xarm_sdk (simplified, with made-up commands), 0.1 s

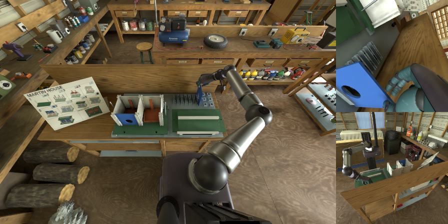R 709 -119 168, 42 6 -90, -3 100 5, 15, tips 15 31 124, 24 62 125, 6 61 125, -10 40 66, -21 39 60. Base. Head 0 56. Camera 15 152 809, 56 0 -83, 0 -100 0
arm.set_servo_cartesian([708.7, -118.6, 167.7, 176.6, 25.0, -179.8])
arm.set_gripper_position(136)
arm.move_thumb(15.2, 31.5, 124.2)
arm.move_index(24.1, 62.2, 125.2)
arm.move_middle(6.1, 61.5, 125.3)
arm.move_ring(-9.8, 40.0, 65.6)
arm.move_little(-21.4, 38.6, 59.7)
base.move(0.0, 0.0, 0.0)
head.move(0.0, 56.0)

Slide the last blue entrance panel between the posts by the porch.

arm.set_servo_cartesian([708.7, -118.2, 149.3, 176.8, 25.0, -179.9])
arm.set_gripper_position(140)
arm.move_thumb(15.2, 31.3, 124.2)
arm.move_index(24.1, 62.5, 125.2)
arm.move_ring(-9.8, 40.1, 65.4)
arm.move_little(-21.2, 38.6, 59.6)
base.move(-0.1, -0.1, 0.0)
